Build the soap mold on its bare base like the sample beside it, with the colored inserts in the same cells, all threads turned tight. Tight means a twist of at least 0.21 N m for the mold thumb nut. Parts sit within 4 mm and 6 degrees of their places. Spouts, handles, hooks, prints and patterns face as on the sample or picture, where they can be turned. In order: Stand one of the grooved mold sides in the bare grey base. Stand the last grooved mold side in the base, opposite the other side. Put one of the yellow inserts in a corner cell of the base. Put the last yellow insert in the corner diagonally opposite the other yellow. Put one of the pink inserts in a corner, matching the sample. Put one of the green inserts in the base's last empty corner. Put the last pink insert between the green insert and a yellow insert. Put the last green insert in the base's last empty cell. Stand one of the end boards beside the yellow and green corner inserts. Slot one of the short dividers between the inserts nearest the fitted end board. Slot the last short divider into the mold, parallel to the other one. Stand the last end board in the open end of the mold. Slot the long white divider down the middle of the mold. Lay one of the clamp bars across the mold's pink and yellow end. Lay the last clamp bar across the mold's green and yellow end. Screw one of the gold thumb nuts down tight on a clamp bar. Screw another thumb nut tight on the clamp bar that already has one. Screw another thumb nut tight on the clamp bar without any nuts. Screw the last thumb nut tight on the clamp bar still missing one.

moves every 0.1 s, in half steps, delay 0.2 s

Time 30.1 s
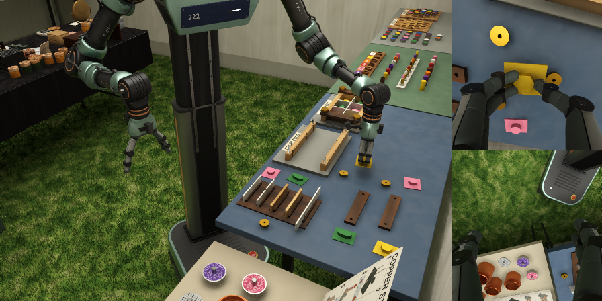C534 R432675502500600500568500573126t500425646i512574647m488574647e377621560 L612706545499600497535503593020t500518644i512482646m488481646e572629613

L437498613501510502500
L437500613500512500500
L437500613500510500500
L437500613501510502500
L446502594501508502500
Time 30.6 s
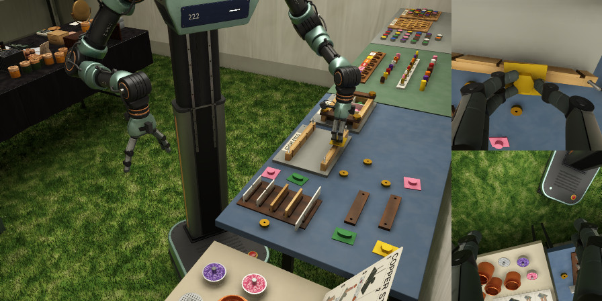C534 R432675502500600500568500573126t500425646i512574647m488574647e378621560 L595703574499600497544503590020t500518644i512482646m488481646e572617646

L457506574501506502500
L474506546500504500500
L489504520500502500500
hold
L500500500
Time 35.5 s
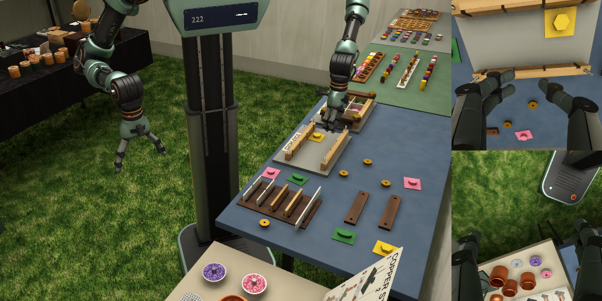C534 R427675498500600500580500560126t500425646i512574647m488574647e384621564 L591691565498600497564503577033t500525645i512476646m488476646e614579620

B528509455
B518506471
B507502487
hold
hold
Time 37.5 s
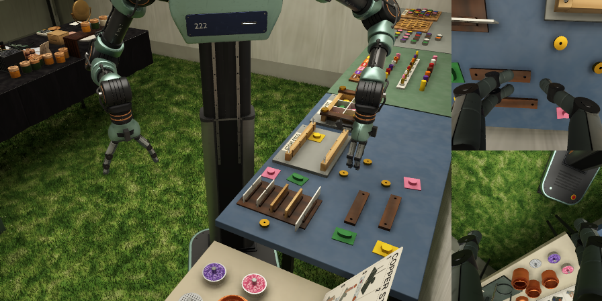C534 R421675495500600500590500544126t500425646i512574647m488574647e391621568 L597692511498600497545503589036t500527645i512474646m488474646e618599581

L512536374497418499500
L513542375499418498500
L513544375499416498500
L512542380499420498500
L513540386497424499500
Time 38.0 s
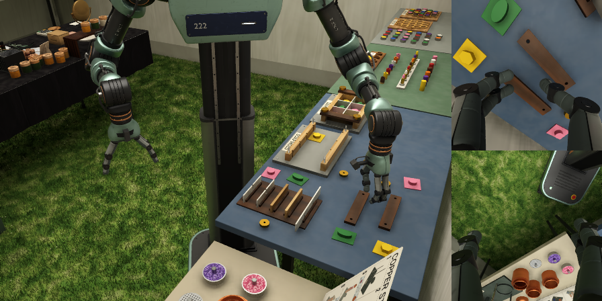C534 R421675495500600500590500544126t500425646i512574647m488574647e391621568 L601701475500600498464502593036t500527645i512474646m488474646e591630551

L515536396497430497500
L513526427498448496500
L509514455499468498500
L506506484497486499500
hold
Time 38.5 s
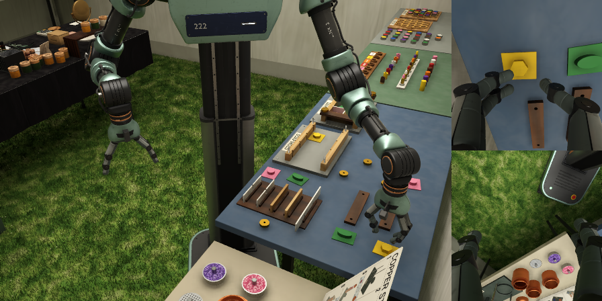C534 R421675494500600500590500544126t500425646i512574647m488574647e391621568 L603710450502600499420502559036t500527645i512474646m488474646e582628525

L502498504
hold
hold
L502510499
L503522501
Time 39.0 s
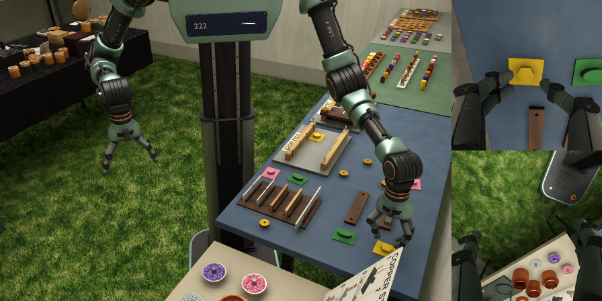C534 R421675495500600500590500544126t500425646i512574647m488574647e391621568 L604711448502600498416503554036t500527645i512474646m488474646e582627522

L501528502
L499528503t500498500i500502500m500502500
L499522503t500489500i500510500m500510500
L499514503t500494498i500504499m500504499
L501504502t500499500i500501500m500501500
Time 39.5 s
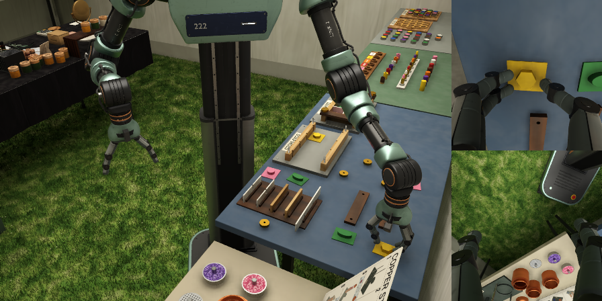C534 R421675494500600500590500544126t500425646i512574647m488574647e391621568 L604716448502600498416503554036t500527645i512474646m488474646e581626519

Lt500498500i500502500m500501500
Lt500486496i500511497m500511497
Lt500475489i500520493m500520493
Lt500471484i500524490m500524490
L501492502t500472485m500523491
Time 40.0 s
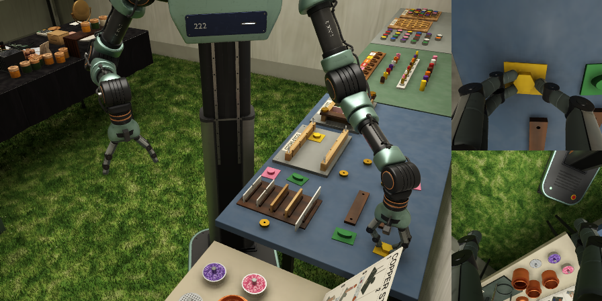C534 R421675495500600500590500544126t500425646i512574647m488574647e391621568 L604718448502600498416503554021t500518644i512480646m488480646e580625518

L499482503i500524490
L496458512500504500500t500473486
L488436529502508499500
L479424548500512500500
L470424567501518502500
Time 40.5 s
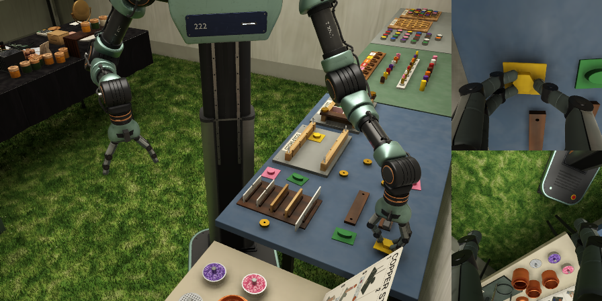C534 R421675494500600500590500544126t500425646i512574647m488574647e391621568 L604712449503600498417503556020t500517644i512480646m488481646e581627521

L464426580501524502500
L459424589503528501500
L453420596503530501500
L451416605503532503500
L446416618503534503500
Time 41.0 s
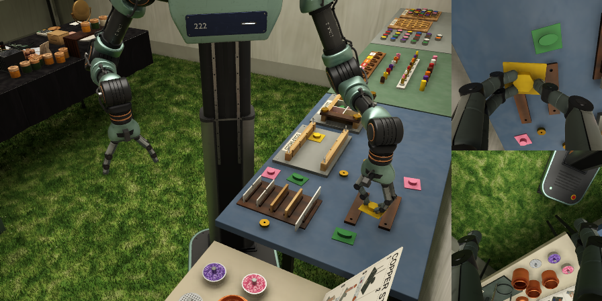C534 R421675495500600500590500544126t500425646i512574647m488574647e391621568 L595693468502600498430503571020t500517644i512480646m488481646e587631546

L443426622503536503500
L443452622503536503500
L453478604503532503500
L467492570503522501500
L481496536503512501500t500474487
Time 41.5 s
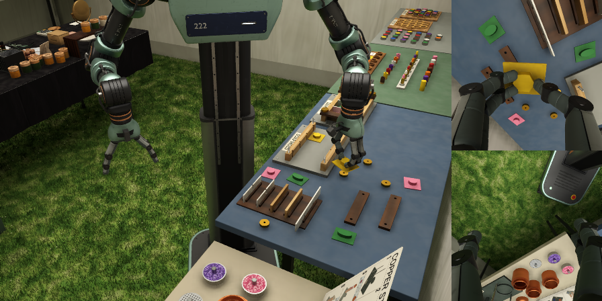C534 R421675495500600500590500544126t500425646i512574647m488574647e391621568 L580676498501600499455501589020t500517644i512480646m488481646e598622573

L493500514t500477489i500522492m500520492
Lt500482492i500517494m500516494
hold
hold
B500500502
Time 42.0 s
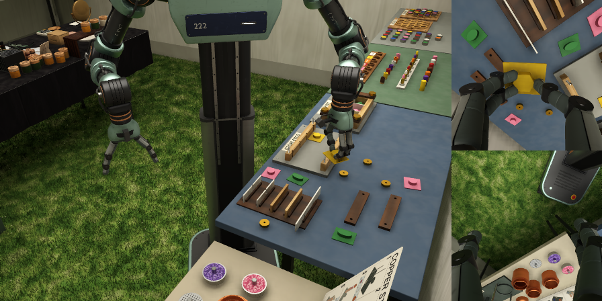C534 R421675494500600500590500544126t500425646i512574647m488574647e391621568 L576675505500600500462500593020t500518644i512480646m488481646e599619581

B499498513
B498495531
B497492548
B496491559
B496491560
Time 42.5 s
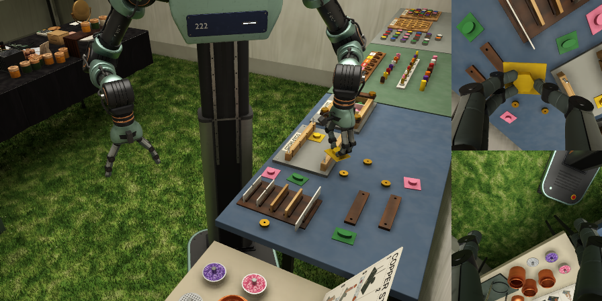C534 R425675489500600500586500551126t500425646i512574647m488574647e389621560 L580675512500600501455499589020t500518644i512480646m488481646e596619590

B496492553
B497494539
B498497521
hold
hold
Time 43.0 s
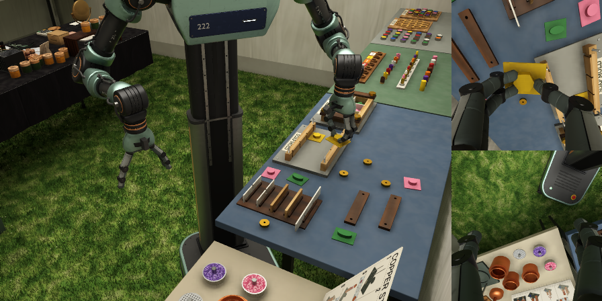C534 R434675481500600500577500564126t500425646i512574647m488574647e388621546 L583675528500600500441500581020t500518644i512480646m488481646e587619606

hold
hold
hold
L498498510500508500500
L496500521500522500500
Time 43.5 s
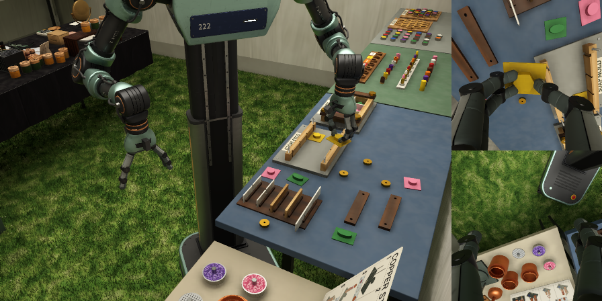C534 R435675481500600500577500564126t500425646i512574647m488574647e388621545 L584675528500600500441500581020t500518644i512480646m488481646e587619607

L492506547497548499500
L488518570497574499500
L484540585498590501500
L483564589496596502500t500480491i500519493m500517494
L483580588496594502500t500477490i500521492m500519493
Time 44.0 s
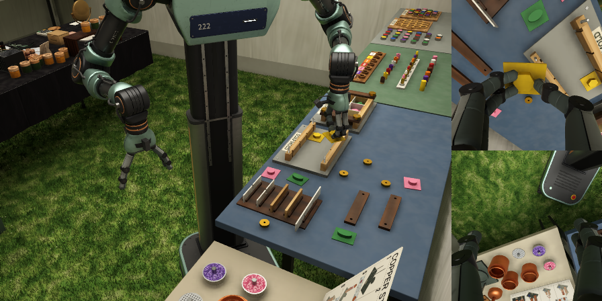C534 R435675481500600500577500564126t500425646i512574647m488574647e388621545 L582678539500600499478501597020t500518644i512480646m488481646e592609615

L485582578496586502500t500474487i500523490m500522491
L488580555498562501500t500473487i500524490m500523491
L494576533500536500500t500473486m500522491
L498552512500514500500
L499528503
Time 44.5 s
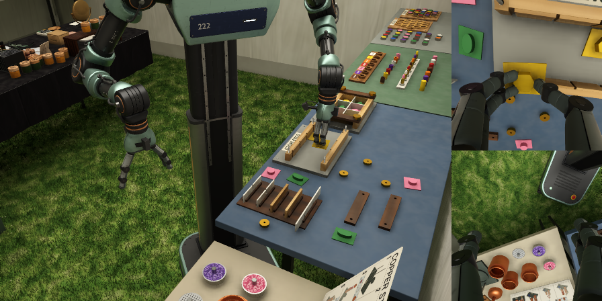C534 R435675481500600500577500564126t500425646i512574647m488574647e388621545 L578699558498600497546503589020t500518644i512480646m488482646e582602629

L499512498t500475488i500522491m500520492
Lt500481492i500518494m500516495
L500498500i500517494m500515495
hold
hold
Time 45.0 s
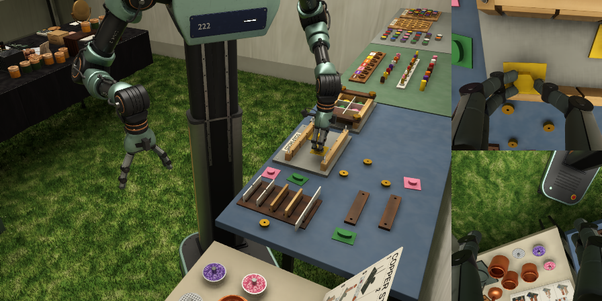C534 R435675481500600500577500564126t500425646i512574647m488574647e388621545 L577705559498600497549503587020t500518644i512480646m488481646e574607629

hold
L500504500500504500500
L502512499500508500500
L502520499500506500500
L502524499
L500526500
L501526502
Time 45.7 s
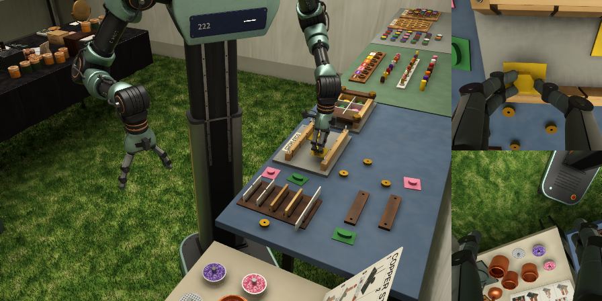C534 R435675481500600500577500564126t500425646i512574647m488574647e388621545 L578707559498600498553503585020t500518644i512480646m488481646e573608628

L500522500
L500516500
L500512500
L500508500
hold
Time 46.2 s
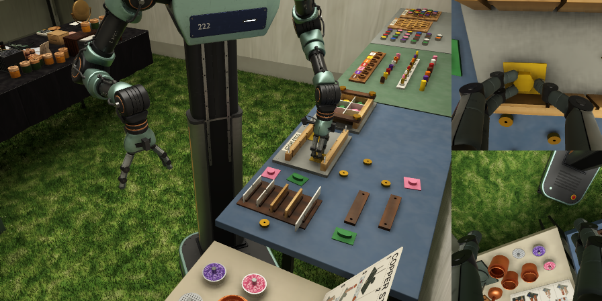C534 R435675481500600500577500564126t500425646i512574647m488574647e388621545 L578713559498600498553503585020t500518644i512480646m488481646e568612626

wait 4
L500500500
hold
hold
Lt500490496i500509497m500508497
L502498499t500499500i500501500m500501500
Lt500502500i500499500m500499500
L500494500t500502500i500497500m500497500
L500486500t500503500i500497500m500497500
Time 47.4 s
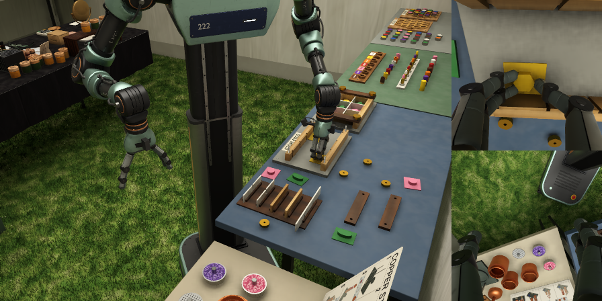C534 R435675481500600500577500564126t500425646i512574647m488574647e388621545 L578714559498600498553503585022t500519645i512480646m488481646e568613626

L500472500t500499500i500500499m500500499
L502448499t500504500i500497500m500496500
L504428498500494500500t500504500
L520436490500474500500t500505501
L537456480500448500500
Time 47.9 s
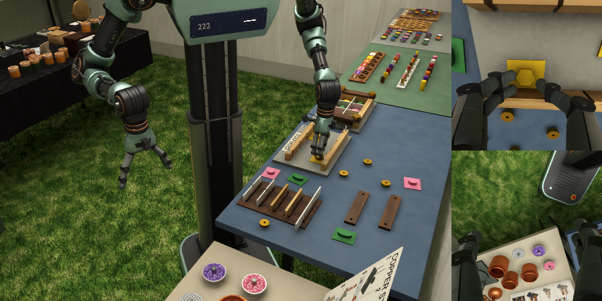C534 R435675481500600500577500564126t500425646i512574647m488574647e388621545 L578708559498600498553503585027t500521645i512477646m488478646e572609628

L559480469500422500500
L571494462500404500500t500501500
L578498459500394500500
L576498459500394500500
L579500460500392500500
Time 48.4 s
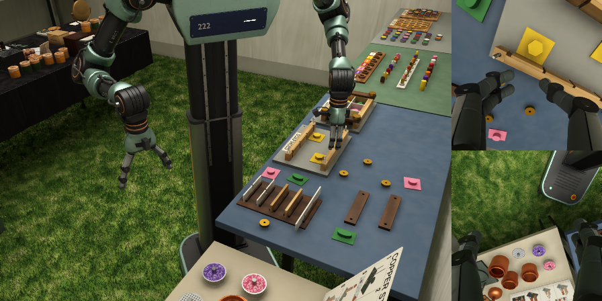C534 R435675481500600500577500564126t500425646i512574647m488574647e388621545 L589699553500600497502503600035t500526646i512475646m488475646e592601623

L579502460500390500500
L578506459499392498500
L578512459499392498500
L576518459499394498500
L576522459499392498500
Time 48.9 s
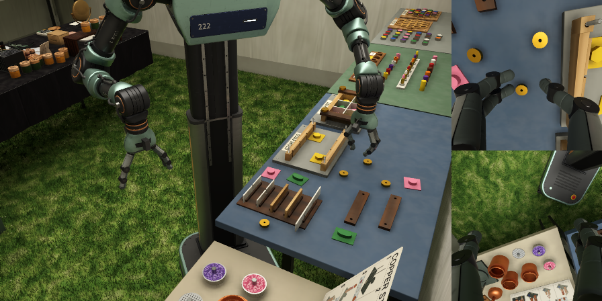C534 R435675481500600500577500564126t500425646i512574647m488574647e388621545 L611699542502600498418503558035t500527646i512475646m488475646e602602612

L576522459499392498500
L578522459500392500500
L576522459500394500500
L576522459501394497500
L573520463501400497500
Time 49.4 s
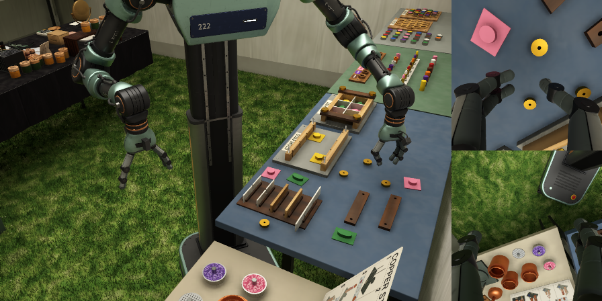C534 R435675481500600500577500564126t500425646i512574647m488574647e388621545 L631705531503600501406503465035t500527646i512475646m488475646e601614597

L566516466499408498500
L547512478499434498500i500499500
L526506489501462497500
L510502498501484497500
hold
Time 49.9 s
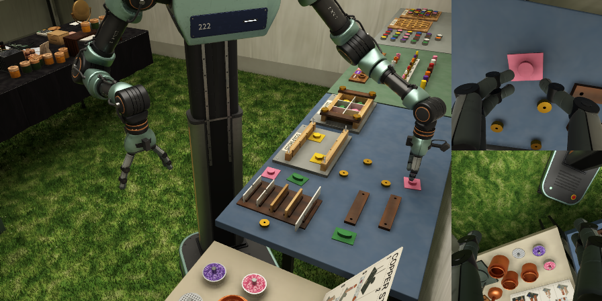C534 R435675481500600500577500564126t500425646i512574647m488574647e388621545 L649710522501600503463503407035t500527646i512475646m488475646e602619576

L499496503500500500500
hold
L500498500
hold
L498500501
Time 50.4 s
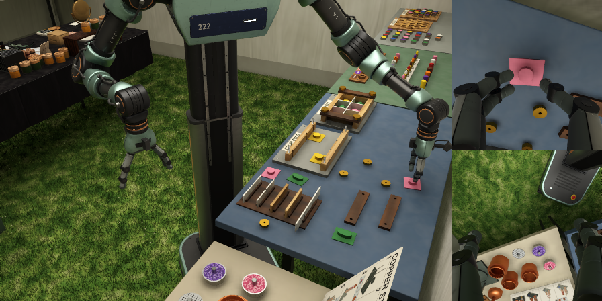C534 R435675481500600500577500564126t500425646i512574647m488574647e388621545 L650711522501600504470504405035t500527646i512474646m488475646e602620574

L497512503
L498524505
L499530503
L498526501t500496500i500504500m500503500
L498520501t500489500i500511500m500510500
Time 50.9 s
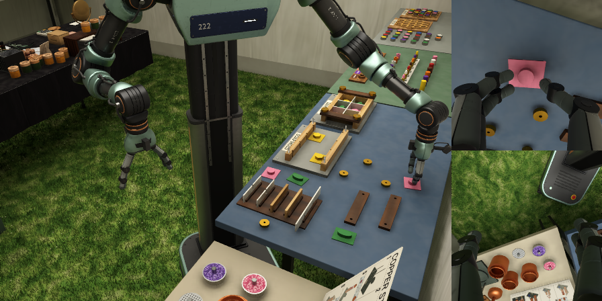C534 R435675481500600500577500564126t500425646i512574647m488574647e388621545 L650713522501600504470504405035t500527646i512474646m488475646e601620572

L498512501t500492498i500505499m500505499
Lt500498500i500502500m500502500
Lt500497499i500502499m500503499
L499502503t500486495i500512497m500512497
Lt500475489i500521493m500520493
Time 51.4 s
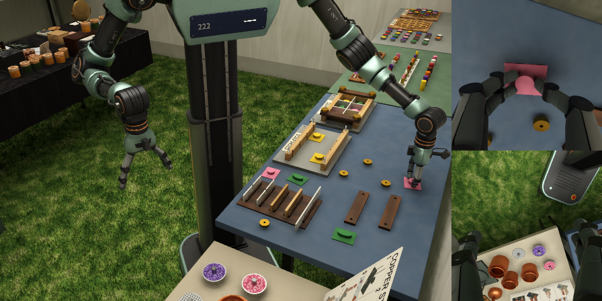C534 R435675481500600500577500564126t500425646i512574647m488574647e388621545 L650718522501600504470504405023t500519645i512480646m488479646e600621568

Lt500471485i500524490m500524490
L499496503i500522491
L497490503t500473486
L490472508500502500500t500476488i500519492m500521492
L476458515t500482492i500514495m500517494
